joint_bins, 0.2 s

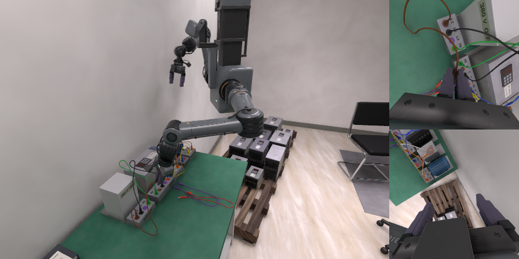R joints -1 141 46 139 -53 48 146, 312 -185 482, 18 5 -98, 61 -79 7, 94. L joints 89 84 -96 102 -63 5 -46, 468 470 197, 28 -21 -94, 39 -87 31, 10. Torso joints 513. Base. Camera 417 1217 817, -14 -88 -45, -99 17 -2

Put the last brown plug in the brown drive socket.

129 128 128 128 129 128 128 255 156 111 118 118 118 127 75 0 128 128 128 128
